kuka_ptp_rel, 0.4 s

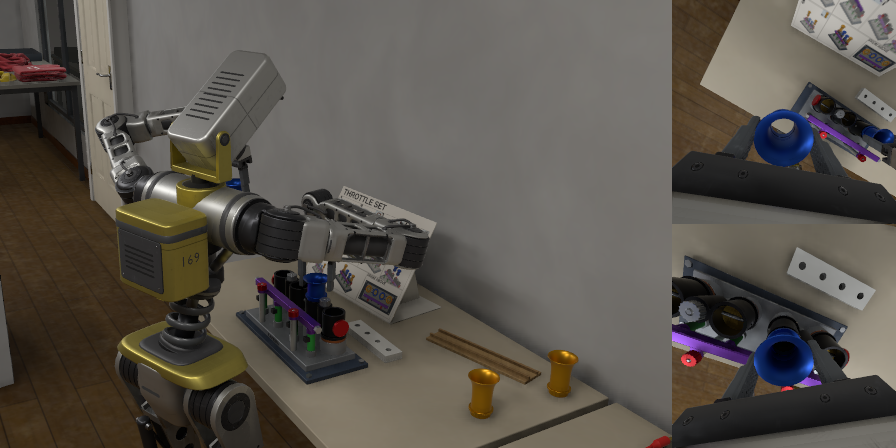R joints 75 26 -82 114 -102 97 71, 354 -52 172, 0 -1 -100, 27 -96 0, 65. L joints 121 65 -97 120 -77 95 54, 383 260 351, 18 -1 -98, -2 -100 0, 65. Torso joints 468. Base. Camera -974 -1186 931, 73 59 -33, 64 -77 2

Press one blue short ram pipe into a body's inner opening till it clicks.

R: PTP_REL {A1 -1.14, A2 0.43, A3 -0.77, A4 -0.08, A5 -1.67, A6 -1.42, A7 -0.78}
R: GRIP(55.0)
L: PTP_REL {A1 -0.06, A2 -0.07, A3 -0.03, A4 -0.13, A5 -0.03, A6 -0.03, A7 -0.07}
L: GRIP(55.6)
